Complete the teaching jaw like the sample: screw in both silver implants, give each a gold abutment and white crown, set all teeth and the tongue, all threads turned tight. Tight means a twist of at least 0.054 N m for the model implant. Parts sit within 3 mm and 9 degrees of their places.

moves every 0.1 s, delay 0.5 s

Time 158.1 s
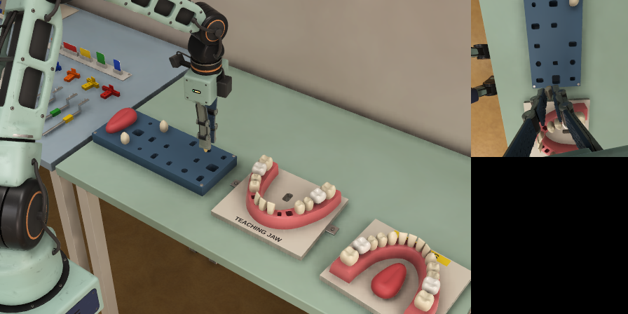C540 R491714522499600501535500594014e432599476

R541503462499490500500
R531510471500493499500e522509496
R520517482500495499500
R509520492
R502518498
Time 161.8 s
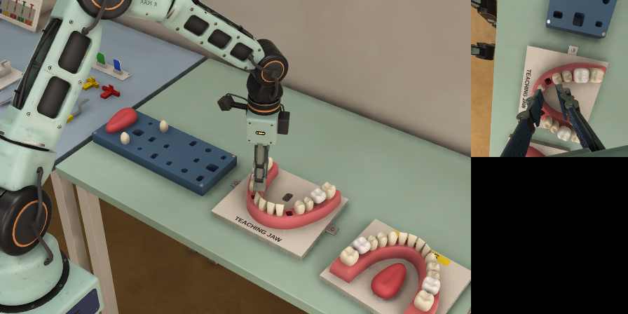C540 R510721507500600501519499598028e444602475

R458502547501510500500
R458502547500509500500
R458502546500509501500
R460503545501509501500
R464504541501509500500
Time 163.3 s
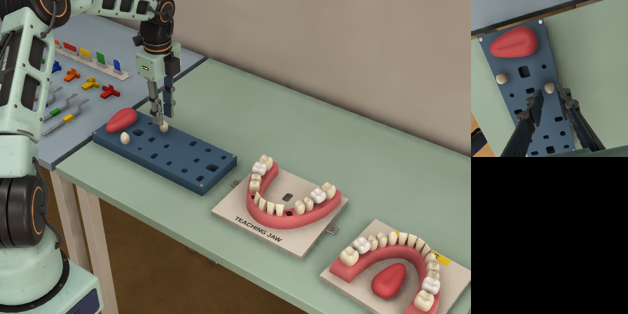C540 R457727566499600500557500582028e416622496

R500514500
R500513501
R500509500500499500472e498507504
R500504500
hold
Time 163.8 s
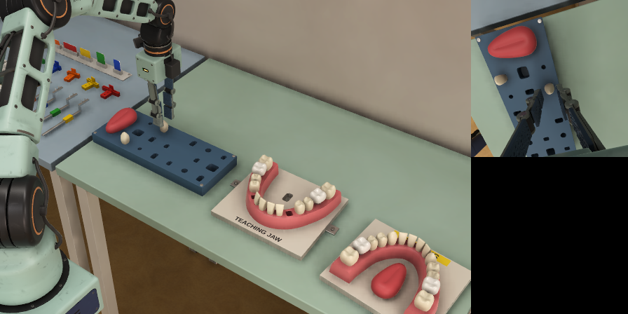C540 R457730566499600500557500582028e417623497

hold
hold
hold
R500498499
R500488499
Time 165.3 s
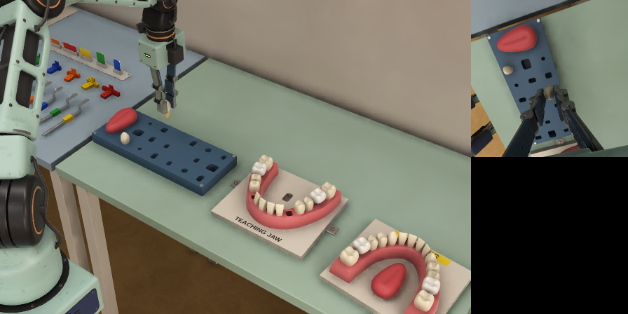C540 R463715559500600501564499577019e417612490

R539500454500517500500
R539500453499517500500
R539500454499517499500
R538501456499516499500
R535503460500514500500
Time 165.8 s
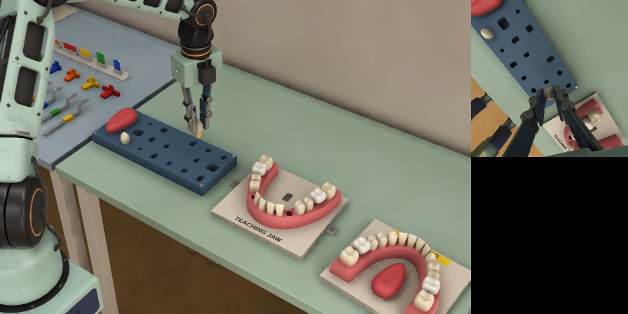C540 R485713534499600501585501553019e424605484

R526511470500511500500
R517517481499507499500
R507520492499503499500
R501519498
R500511500
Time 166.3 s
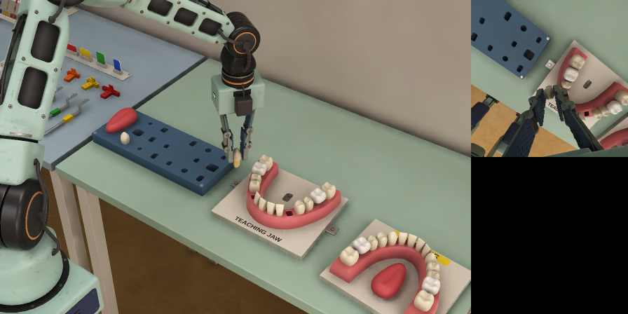C540 R506714509499600501597500523019e436603479

R500503500
hold
hold
R500502500
R500505500
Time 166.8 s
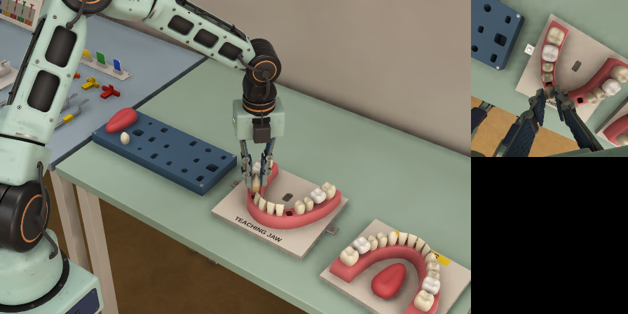C540 R512723502500600500599500514019e440607481

R500508500
R500509500
R500510500
R500510500
R500510500
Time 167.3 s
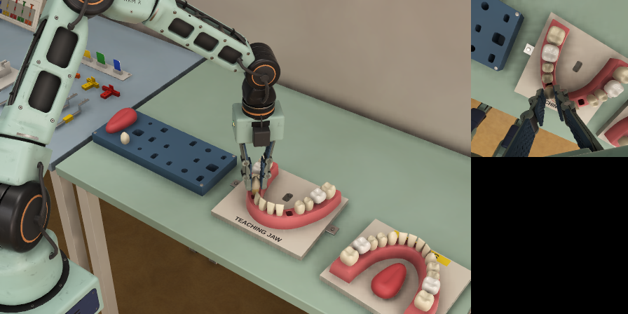C540 R512724502500600500599500515019e441607482

R500509500
R500506500
hold
hold
R500501500500500500510
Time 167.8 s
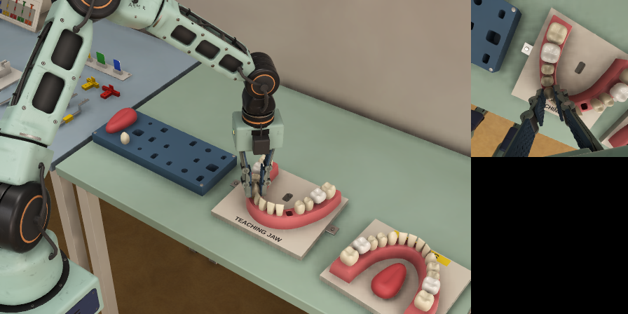C540 R512729502500600500599500514019e442610483

R500501500500500500508
hold
hold
R500494501
R500484501
R496478502500499500500
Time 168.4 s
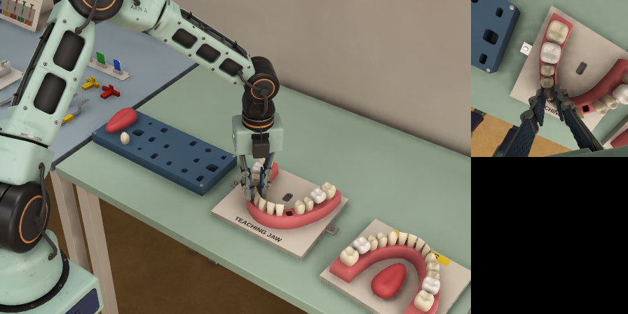C540 R512731502500600501599500514024e443610483

R490479506500497500500
R479485514500494500500e480491499
R464493524500490500500
R455499530500487500500
R452501532499485500500
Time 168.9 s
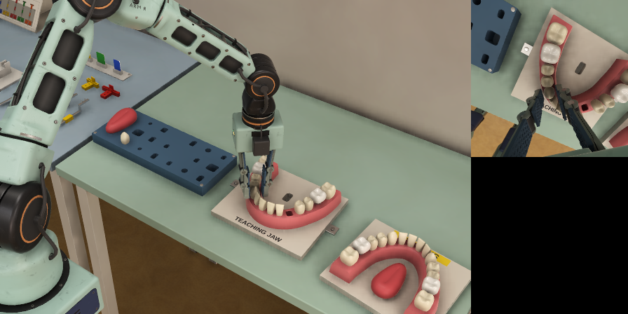C540 R512726502500600501599500515027e441607482

R452502533499485501500
R451503533500485501500
R452503532500486500500
R451502533500486500500
R451502533501485500500
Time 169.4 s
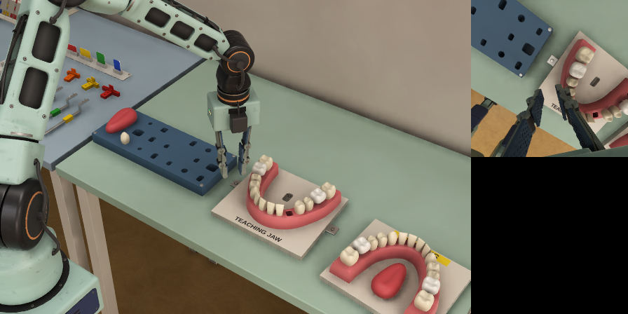C540 R495721513500600501595500532027e427603482

R451503533500485501500
R452502533500486501500
R451502533500485501500e478509505
R454502530501486500500
R458504528501488500500
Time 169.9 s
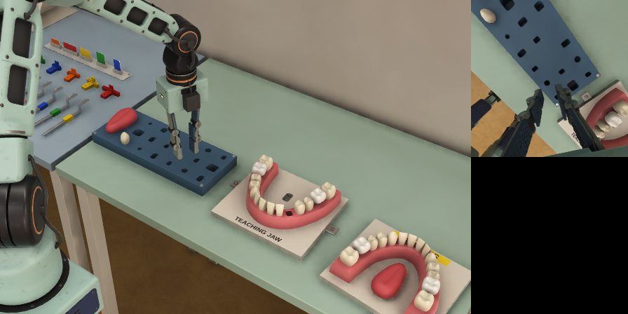C540 R468722532500600500582500557027e413603482

R468507522500490501500
R480509514500494501500
R490508507501497500500
hold
hold
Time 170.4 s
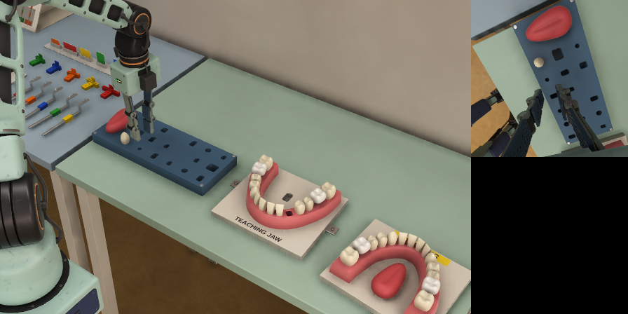C540 R442724549500600500564500577027e402608485

hold
hold
R500504500
R500509500
R500514500
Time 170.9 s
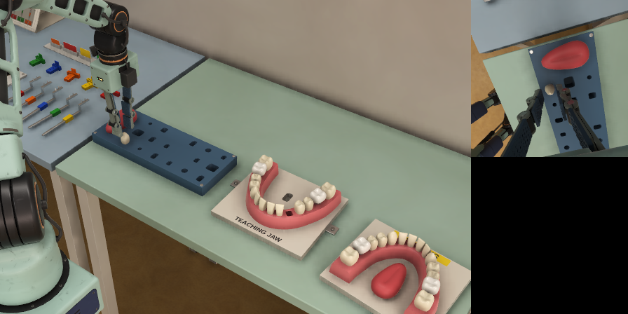C540 R434727554500600500557500582027e401610487

R500515500
R501512499
R501508500500500500473
R500504500
hold
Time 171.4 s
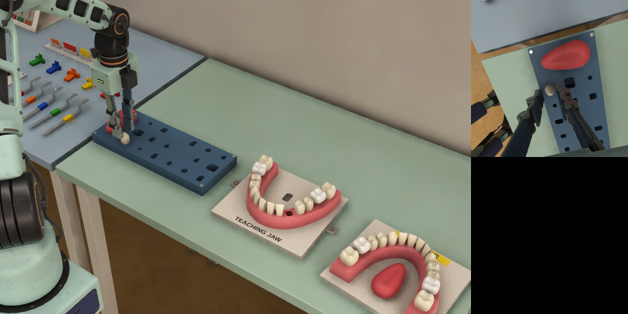C540 R434730554500600501557500582027e401612489

hold
hold
hold
R499498500
R500488500
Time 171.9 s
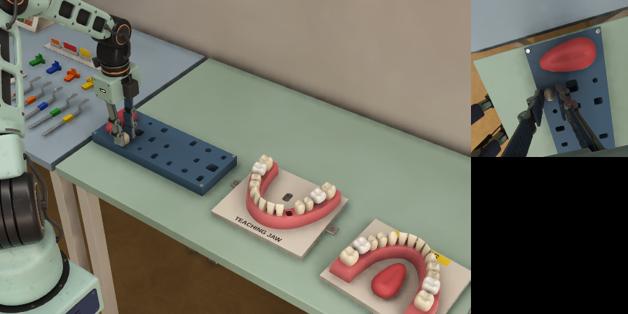C540 R434734554500600500557500582020e401614490

R501475500
R505461497500499500500
R512454492500497500500
R526464482499494501500
R540480473499491500500
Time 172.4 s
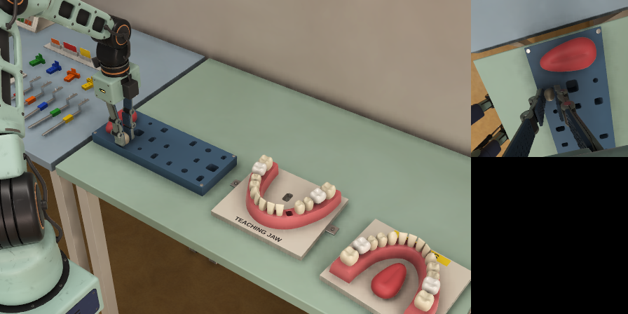C540 R434734554500600500557500582019e401613489

R549492468500488500500
R551498465500487500500e524489491
R552500465499488500500
R552500466499488499500
R552500465500487499500
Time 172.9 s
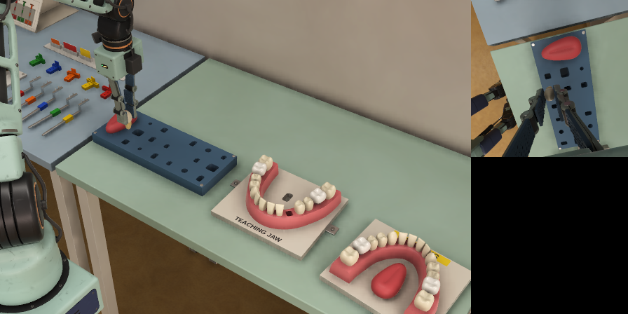C540 R442714548499600500551500586019e407601480

R551500465500487500500
R551500466500487500500
R552501465499487500500
R551500465499488499500
R551500466500488499500
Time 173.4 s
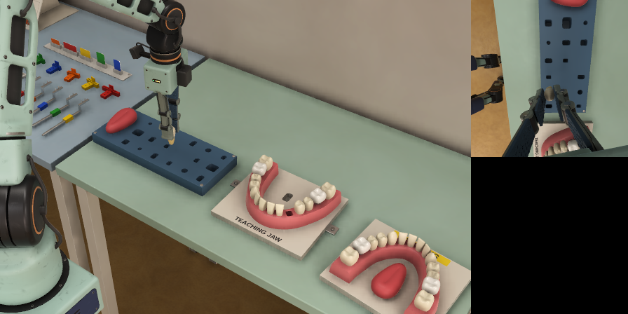C540 R470713530499600501529500596019e422596475

R552500466500487499500
R552500465500487500500
R550501467500488500500e531509493
R546503469500489499500e529511495
R535510477500491499500
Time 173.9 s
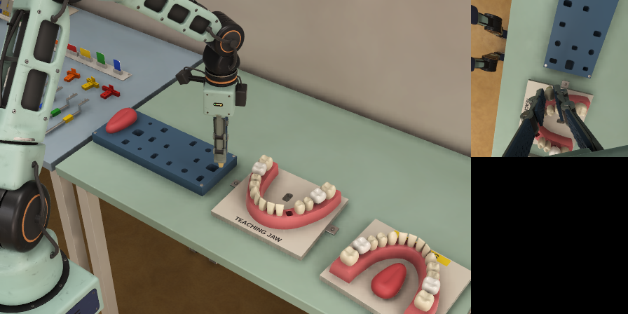C540 R499713510499600500505500600019e439596470

R522516485500494499500
R510519493
R503518498
R500512500
R500504500500500500500
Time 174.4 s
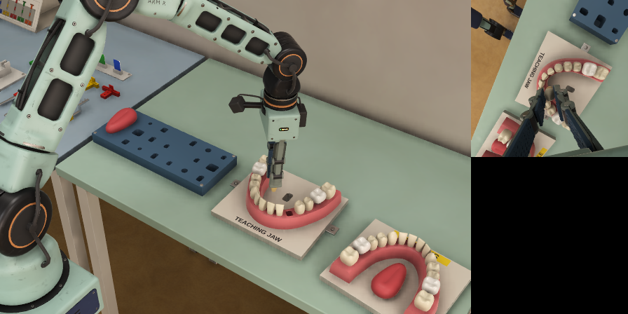C540 R526714493499600501483499598019e457601466

hold
hold
R500502501
R500505501
R500508501
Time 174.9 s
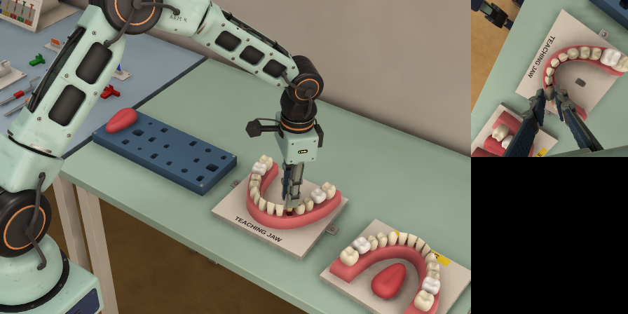C540 R530723490499600501479499598019e460605467

R500509500
R500510500
R500510500
R500510500
R500509500
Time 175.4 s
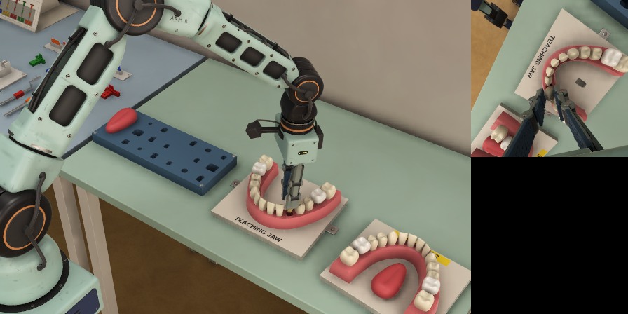C540 R530724490499600501479499598019e461606468

R500506500
hold
hold
R500501500500500500510
R500501500500500500508
